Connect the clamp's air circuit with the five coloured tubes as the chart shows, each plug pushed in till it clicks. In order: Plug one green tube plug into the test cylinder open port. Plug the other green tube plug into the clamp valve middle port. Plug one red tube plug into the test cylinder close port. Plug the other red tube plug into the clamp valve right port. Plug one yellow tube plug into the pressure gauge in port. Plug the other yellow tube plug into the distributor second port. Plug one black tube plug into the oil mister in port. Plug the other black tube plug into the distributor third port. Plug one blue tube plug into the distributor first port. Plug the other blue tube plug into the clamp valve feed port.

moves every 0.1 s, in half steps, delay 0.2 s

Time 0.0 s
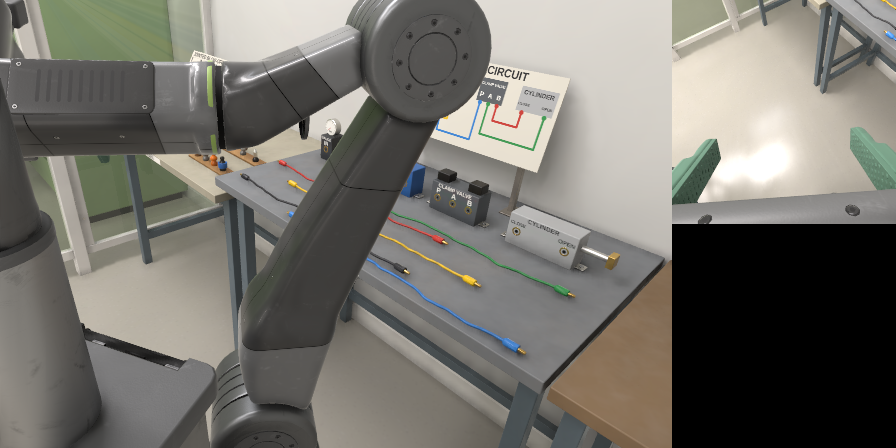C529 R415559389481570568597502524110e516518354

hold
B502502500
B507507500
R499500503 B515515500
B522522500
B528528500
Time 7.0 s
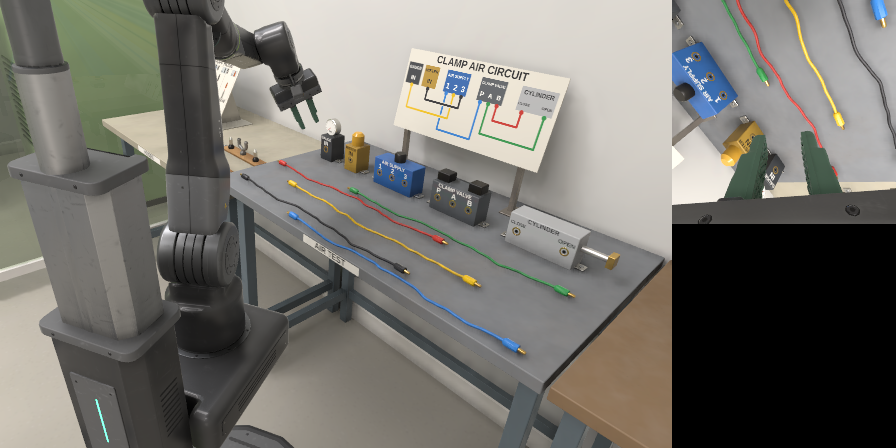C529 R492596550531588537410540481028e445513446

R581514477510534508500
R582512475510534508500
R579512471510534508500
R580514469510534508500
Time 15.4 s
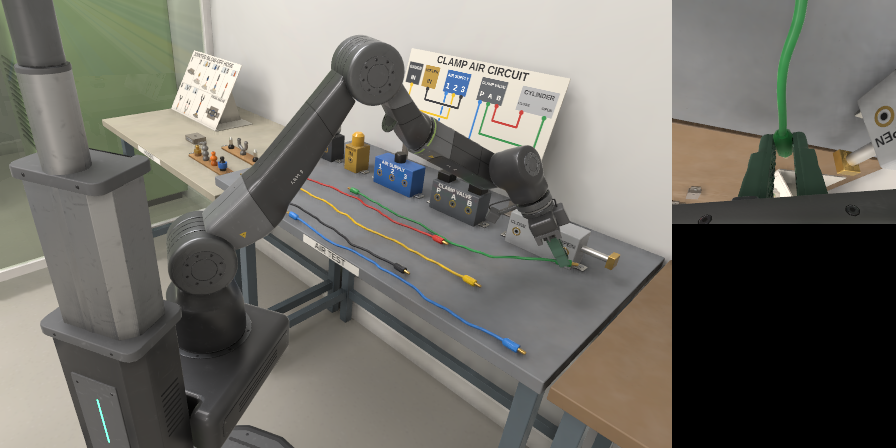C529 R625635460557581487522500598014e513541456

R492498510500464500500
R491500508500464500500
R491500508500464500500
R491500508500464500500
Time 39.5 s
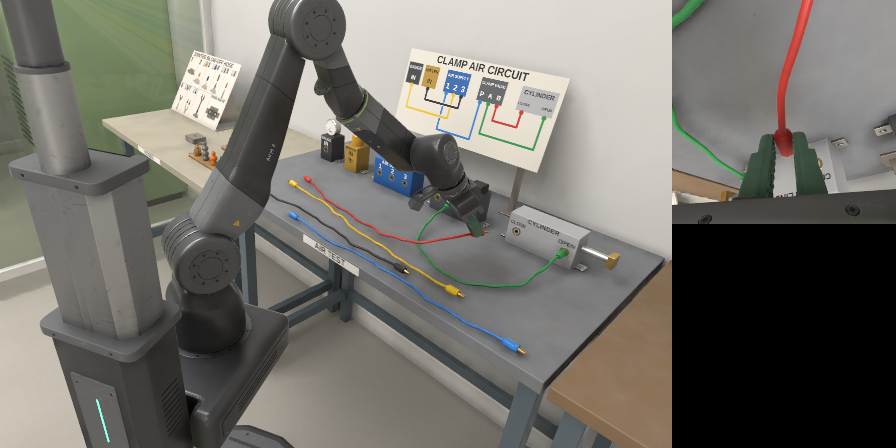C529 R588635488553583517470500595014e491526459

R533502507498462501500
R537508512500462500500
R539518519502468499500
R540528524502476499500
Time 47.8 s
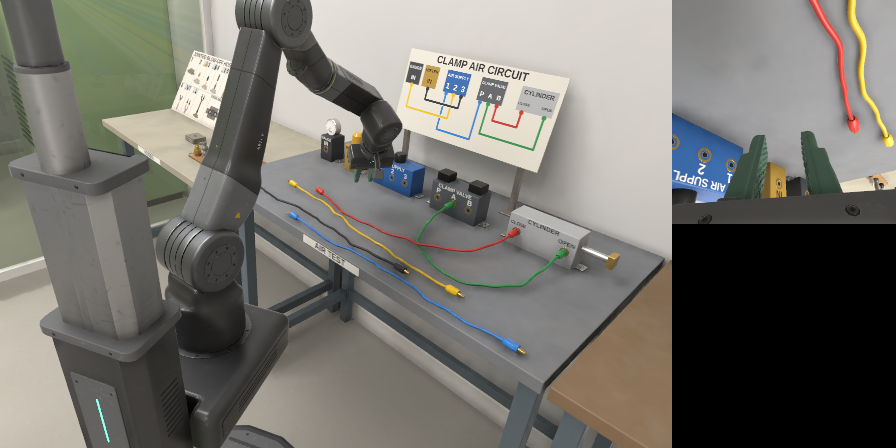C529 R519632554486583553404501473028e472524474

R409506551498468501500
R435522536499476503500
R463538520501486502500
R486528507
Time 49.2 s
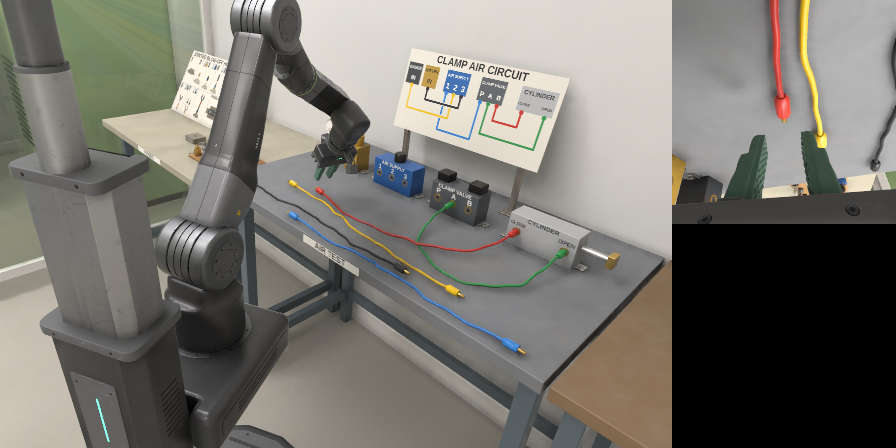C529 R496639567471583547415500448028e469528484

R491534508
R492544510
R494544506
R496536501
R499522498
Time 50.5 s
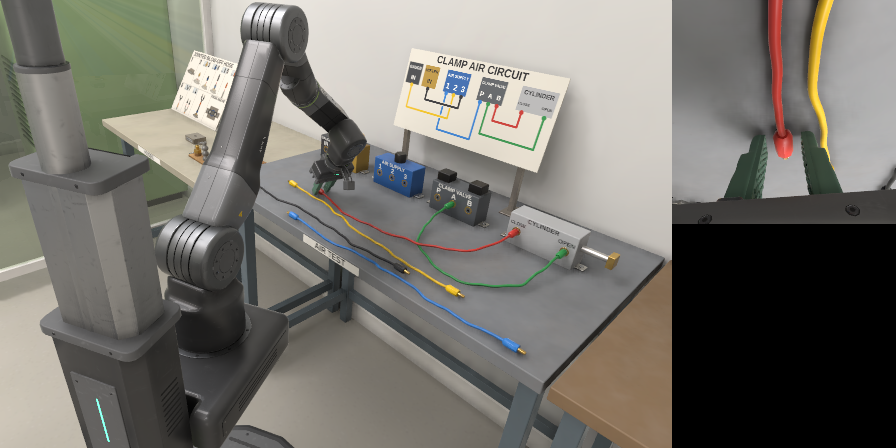C529 R495651569471583547415500447016e472533491

hold
R500494500
R500476500
R501454497500502500500
R514434488500508500500
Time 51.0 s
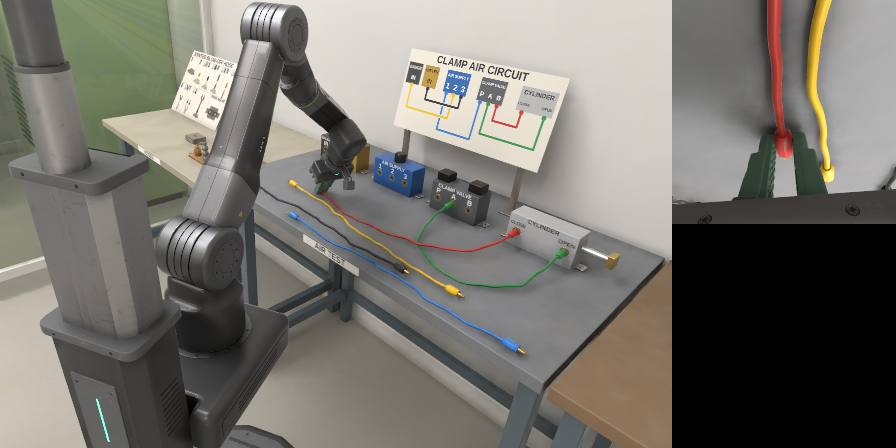C529 R495650569471583547415500447014e472533490

R531428477500516500500
R551448464500526500500
R567474456502534499500
R574492453502536499500
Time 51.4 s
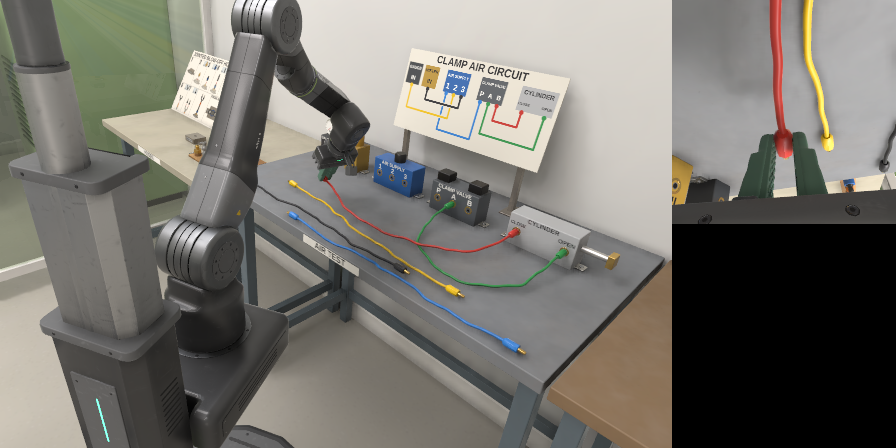C529 R500636566475583549411500455014e469526480

R575498450500536500500
R575500450500538500500
R574498449501538497500
R572498450501538497500
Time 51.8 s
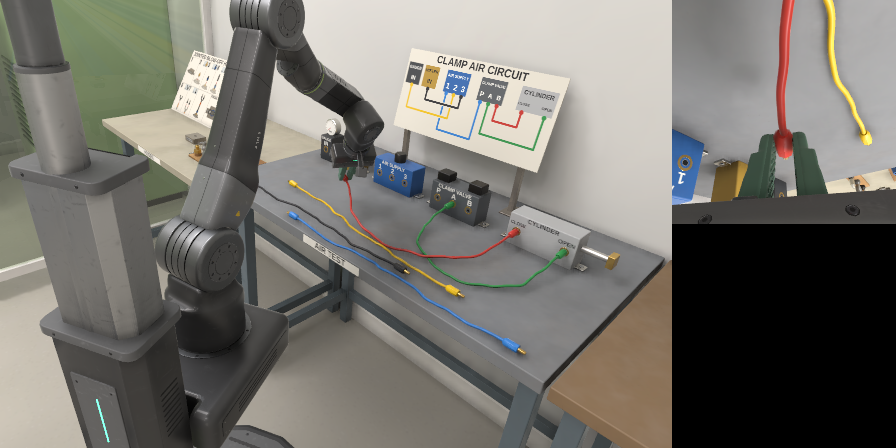C529 R516635556489583555402500481014e472524474

R574500449500538500500
R574500449500536500500
R573500447500536500500
R573500447499538498500
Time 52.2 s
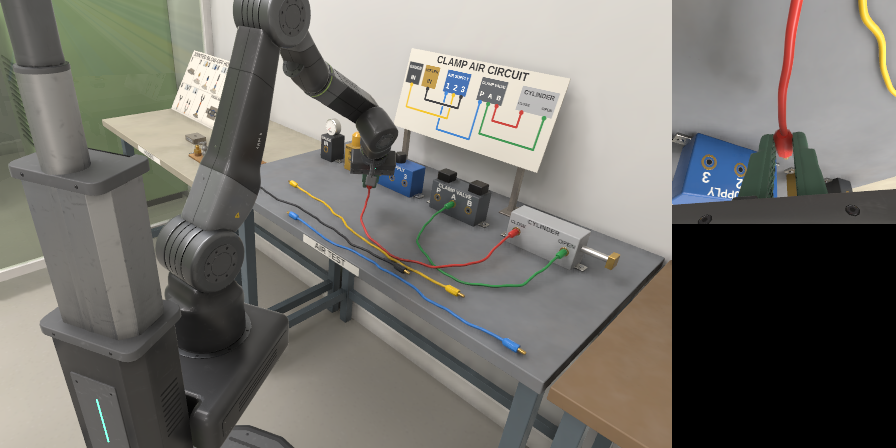C529 R533635545505583556400500510014e475523469

R573498447501538497500
R573498447501538497500
R573500447500538500500
R573500447500538500500
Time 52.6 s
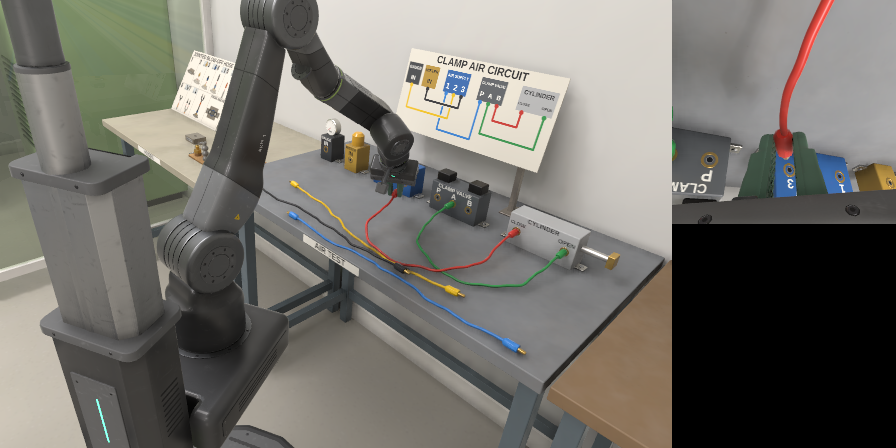C529 R549635533521582553407500537014e478523466

R573500447501538497500
R575502450501536497500
R574508456500534500500
R565520478500526500500
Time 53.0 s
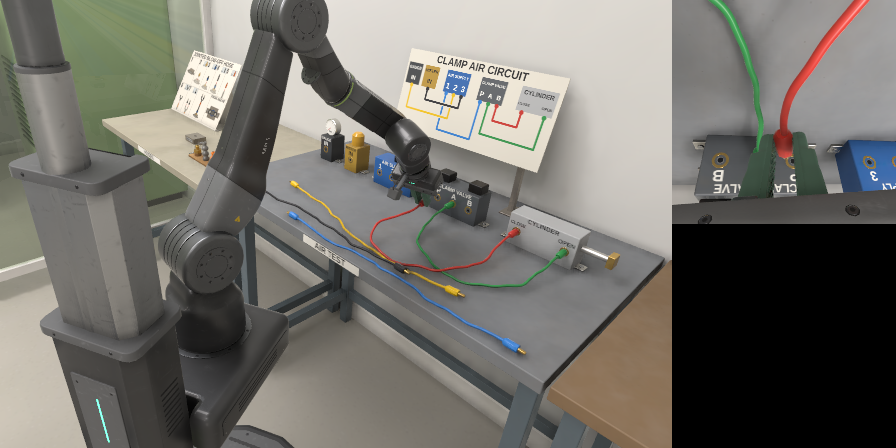C529 R566635522535582545421500562014e483525465

R553530503499516498500
R537530516
R523522516
R508510509
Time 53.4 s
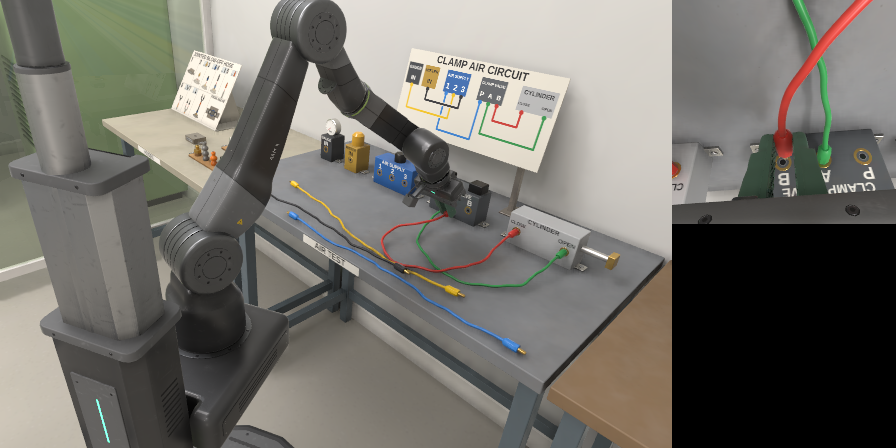C529 R579641519542582538433500574014e492531470

R499502503502500499500
hold
hold
hold
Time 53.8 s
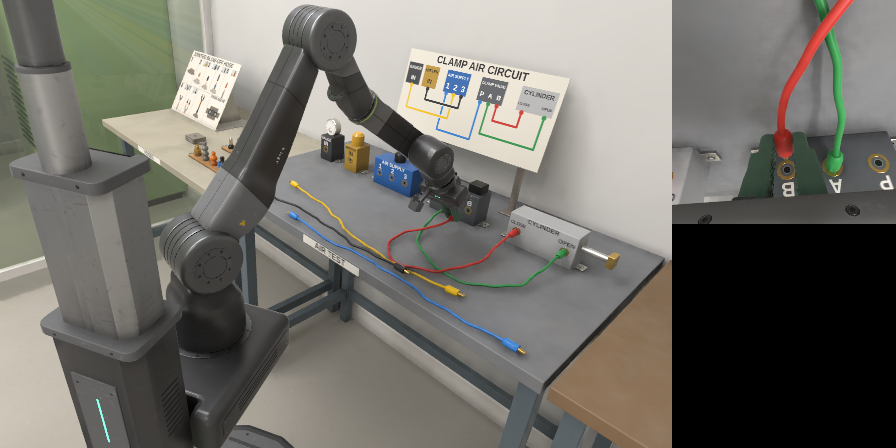C529 R582643521542582538433500574014e493532471

hold
R496496498
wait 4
R508498509
R519498518498500501500
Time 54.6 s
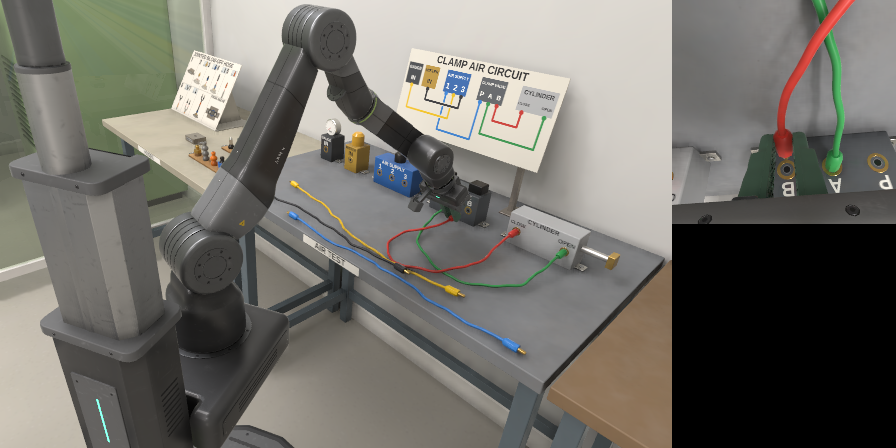C529 R581643521542582538433500574014e493532471

R523500521
R520498520
R517496518
R513496513
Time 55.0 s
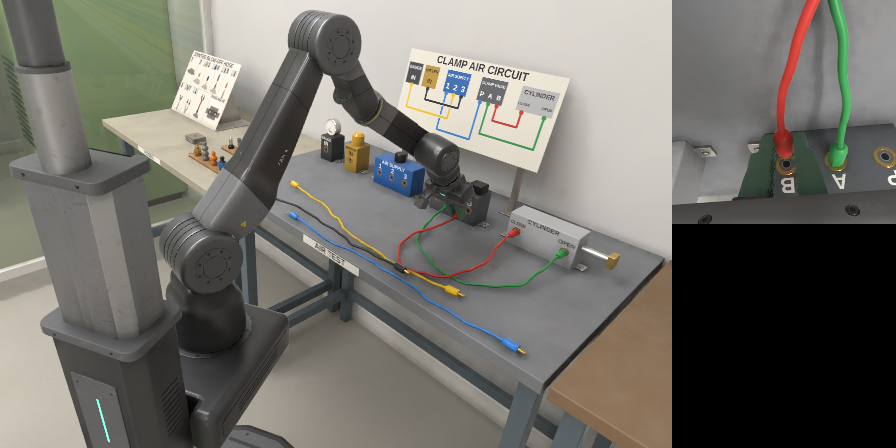C529 R586643525542583538433500574014e496535474

R512496511
R512498511
R512498514
R511498512
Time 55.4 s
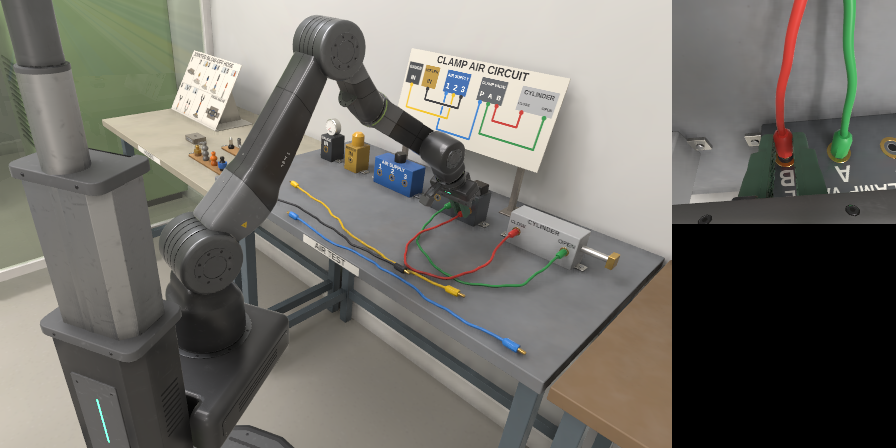C529 R589643527542583537433500574014e498537475

R513498516
R516498516
hold
hold
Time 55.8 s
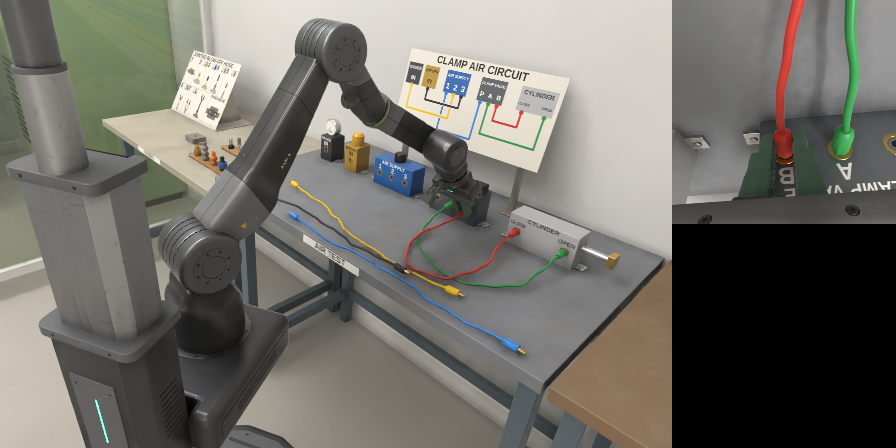C529 R591643529541584537433500574014e499538476

R501498504
R494498499
R493498497
hold
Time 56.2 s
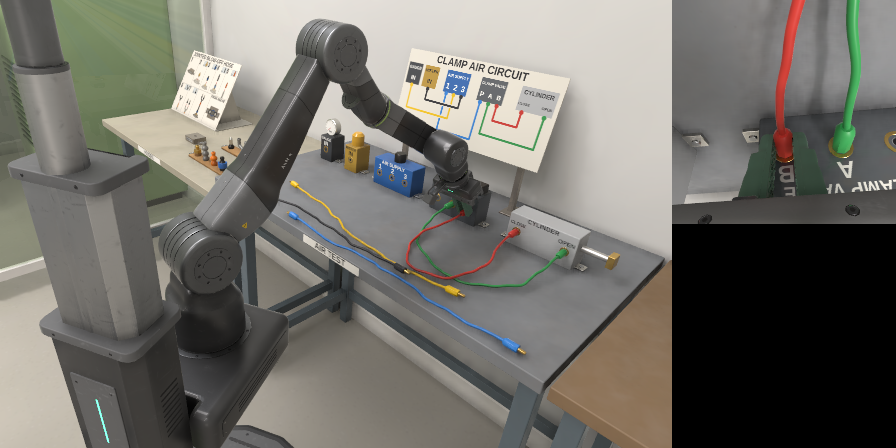C529 R591643529542583537433500574014e499538476

hold
R494498499500500500514
hold
hold
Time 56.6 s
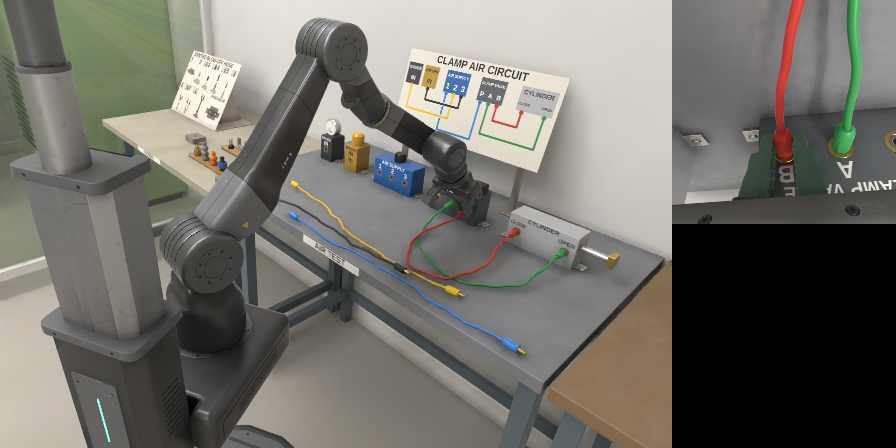C529 R591643529542582537433501575014e499538476

hold
hold
hold
R493488493
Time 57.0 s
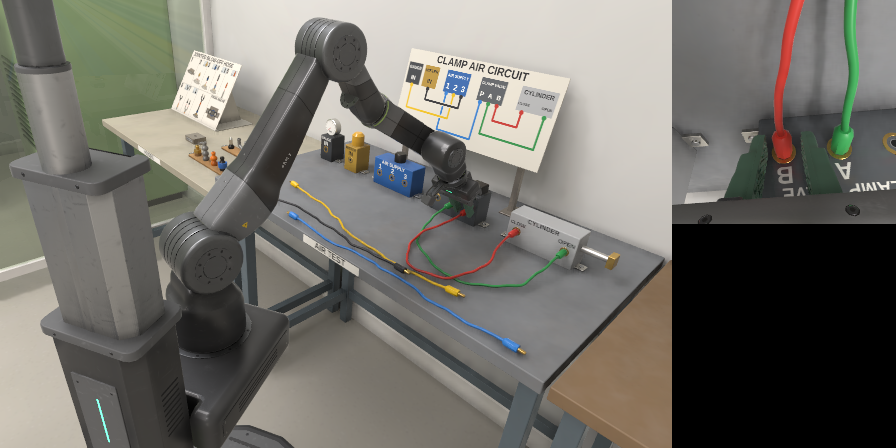C529 R590643529542583538433500574028e499538476

R483470485
R466454482500496500500
R445448486500490500500
R427456505500480500500
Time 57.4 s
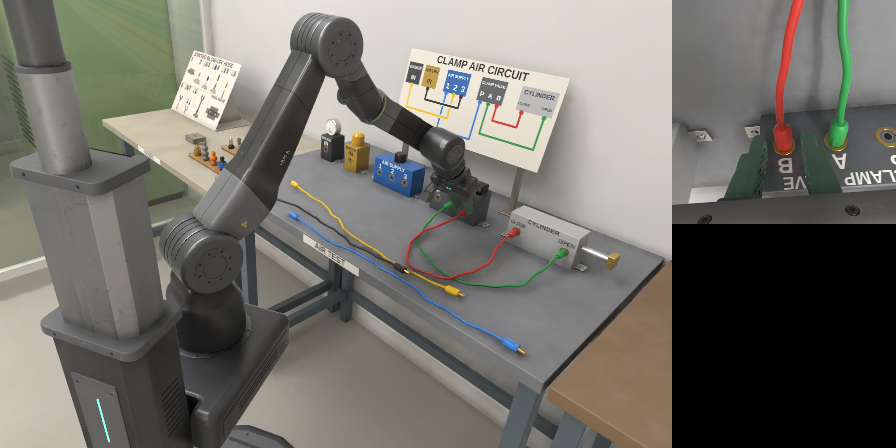C529 R587638526542582538432500574028e494533473

R413476529500472500500
R408492542500466500500
R407498548501464502500
R407498548501464502500
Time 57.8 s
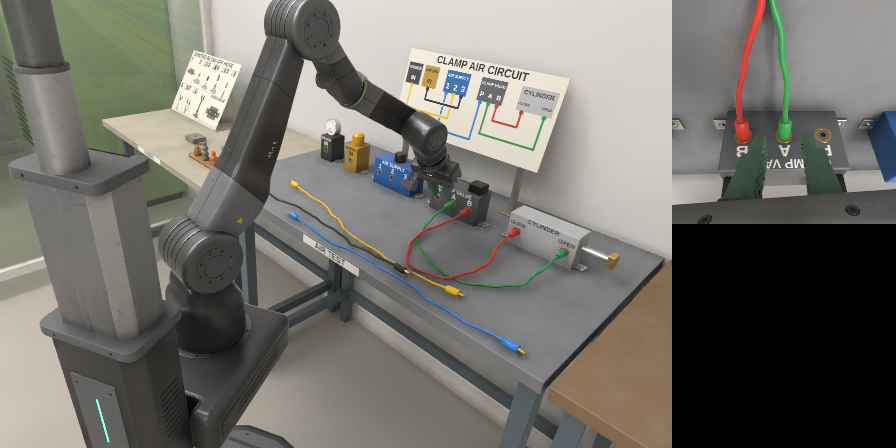C529 R569632531534582545419501559028e484527469

R407498548500462500500
R406498546500462500500
R406498546501464502500
R406498546501464502500
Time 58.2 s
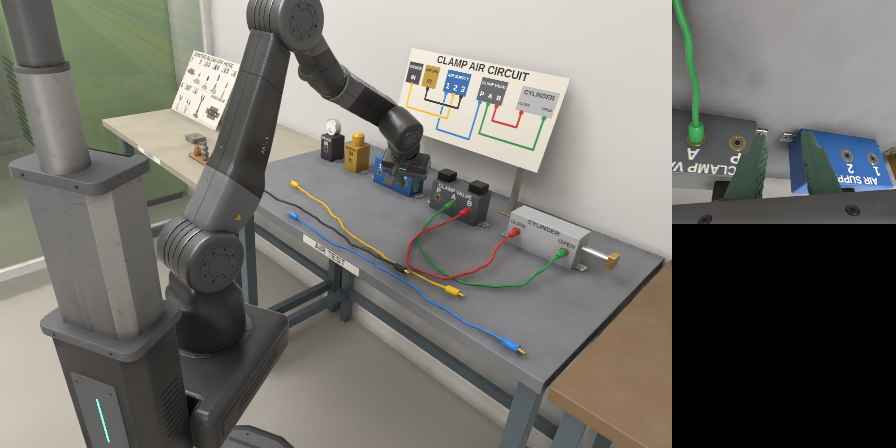C529 R549632542520582553406501535028e478524469

R407500545500464500500
R407500545500462500500
R407498545500462500500
R407498545501464502500
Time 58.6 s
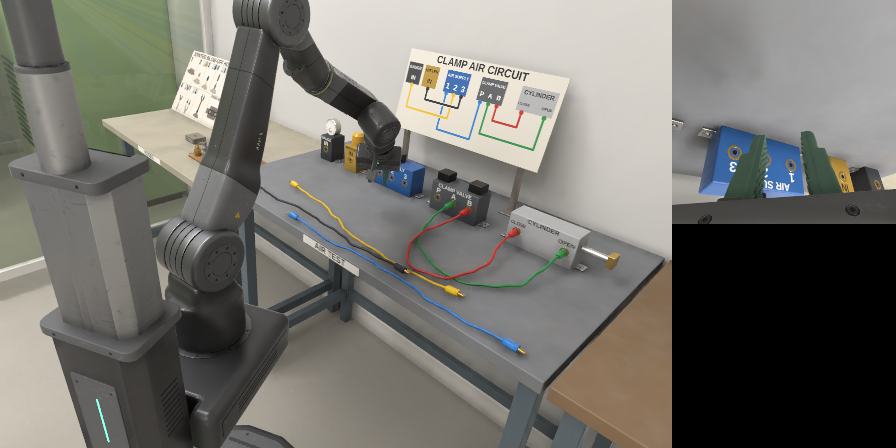C529 R529632552505582556400501508028e472523471

R406498543501464502500
R408498542500464500500
R408498542500464500500
R406500543499464503500
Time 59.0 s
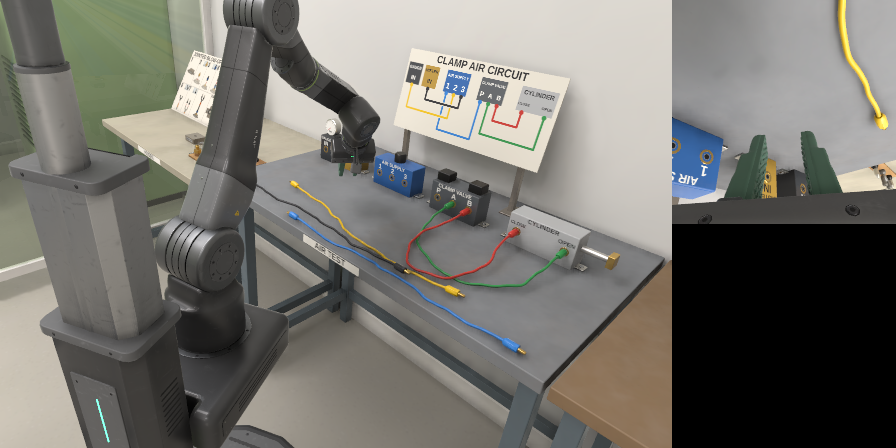C529 R509632562489582556402501480028e468524475

R408500542499464503500
R410500541500464500500
R410500541502464499500
R424514534501470502500
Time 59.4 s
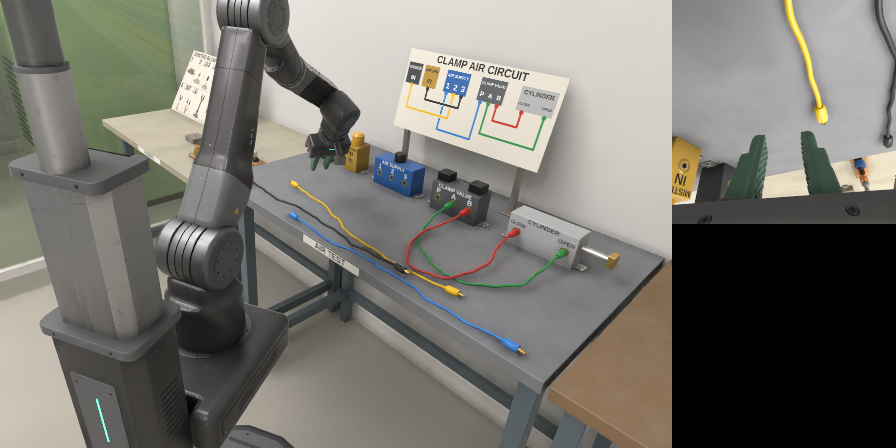C529 R489632572474583550411500454028e463525481

R451534520501480502500
R477534508501490502500
R491516501
R499502498500500500500
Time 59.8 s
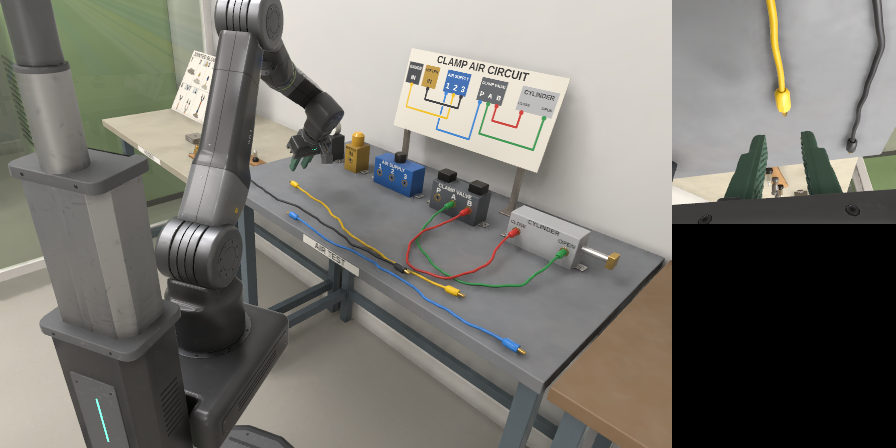C529 R477638577466582545420500440028e462529488

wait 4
R501500497
hold
hold
hold
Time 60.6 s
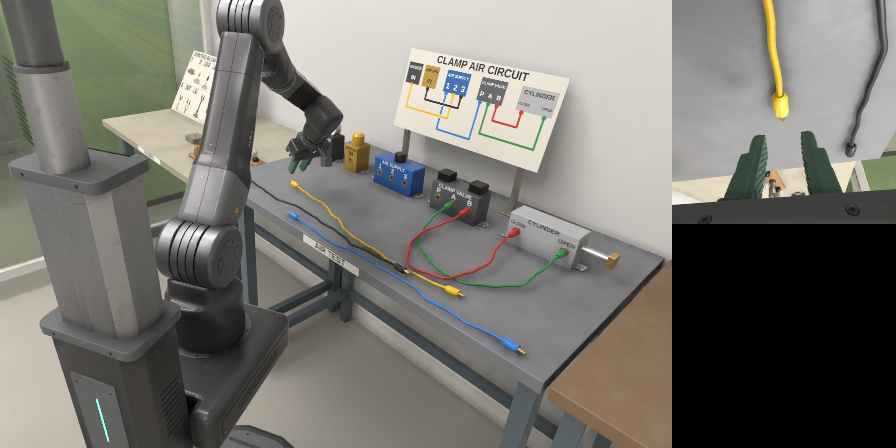C529 R477639577466582545420500440028e462529488

R498516504
R494534509
R492544510
R494542506
R497534502
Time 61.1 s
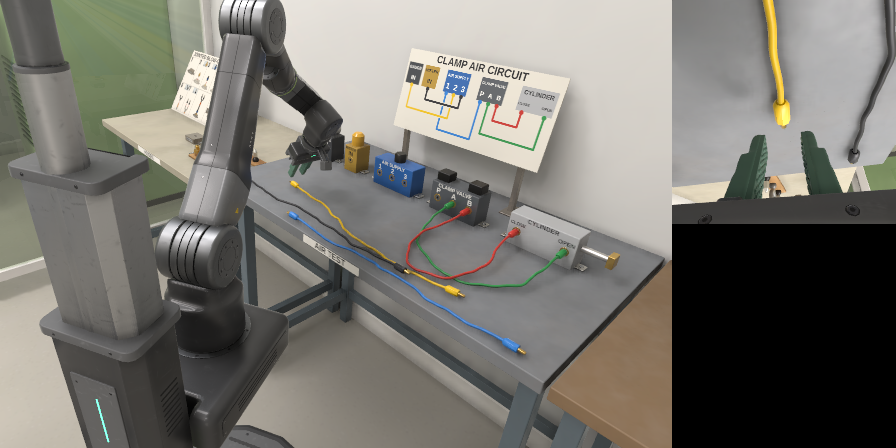C529 R476644579466583545420500440028e463532493

R499524498
hold
R501502497
hold
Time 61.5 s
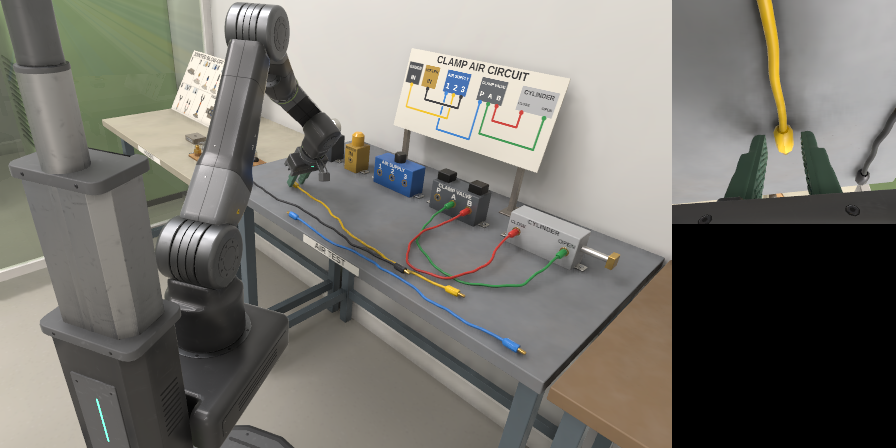C529 R476651579466583545420500440028e464534496

R499498498500500500472
hold
hold
hold
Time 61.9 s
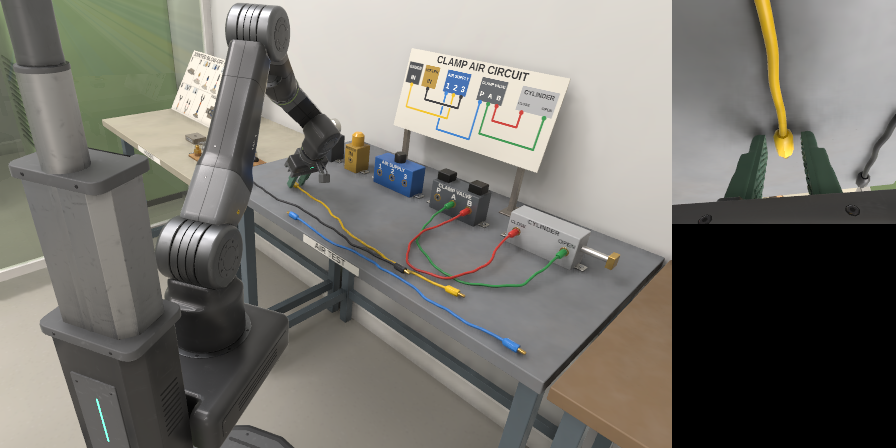C529 R476651579466582545420500440027e464534496

hold
hold
R500486500
R500464500
R501444504502506499500
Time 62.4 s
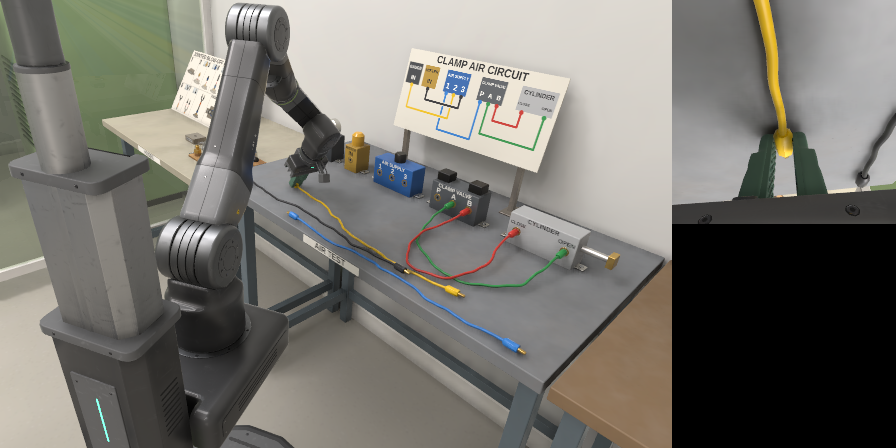C529 R476650579466582545420500440014e464534495

R501434516502518499500
R500442529500528500500
R502462535500534500500
R504480538502536499500
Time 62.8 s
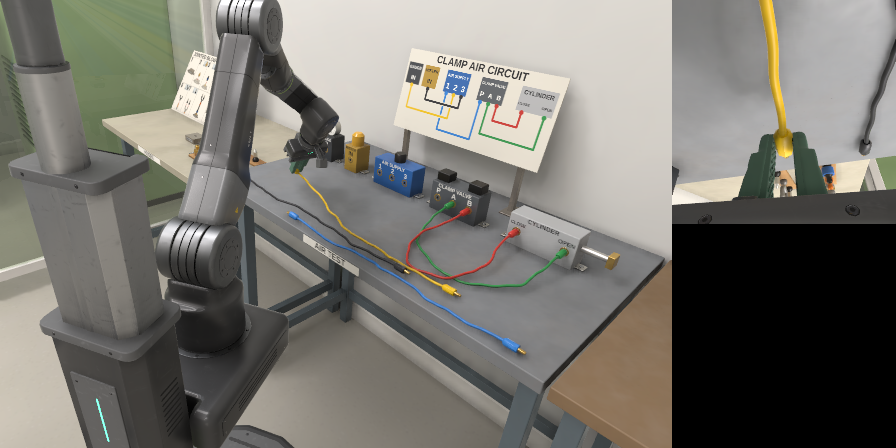C529 R476637583472582549413500450014e460529489

R504490538502538499500
R503496537502538499500
R502498535502538499500
R504500536502538499500
